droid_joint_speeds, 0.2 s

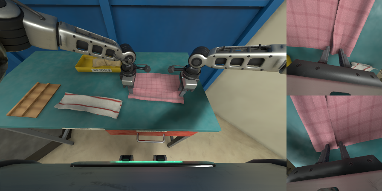R joints 90 47 -110 104 85 -71 -27, 430 -207 880, 0 0 -100, 100 -10 0, 30. L joints 100 16 -123 90 -79 61 -28, 450 64 879, 0 0 -100, -99 11 0, 30. Torso joints 435. Base. Head 0 55. Camera 112 0 1297, 57 0 -82, 0 -100 0

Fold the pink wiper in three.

[-0.02, -0.06, 0.03, -0.17, 0.05, -0.01, -0.12, 0.77, -0.05, -0.05, 0.03, -0.18, 0.04, 0.04, -0.12, 0.78, 0.000, 0.000, 0.000, 0.00, 0.00, 0.00]
